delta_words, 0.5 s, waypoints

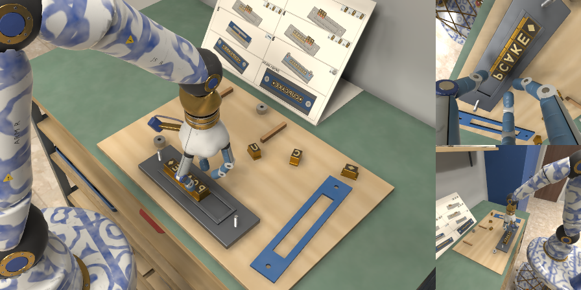R -39 695 596, 1 100 5, 68 -4 73, 34, tips 0 -44 147, 13 8 147, -13 8 146. Base. Camera 778, -2 72 69, 100 2 0

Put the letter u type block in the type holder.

R right 63 up 2 away 86 tipnear 2 ccw 48 tipright 1 open 1t500500500i501500500m500500501
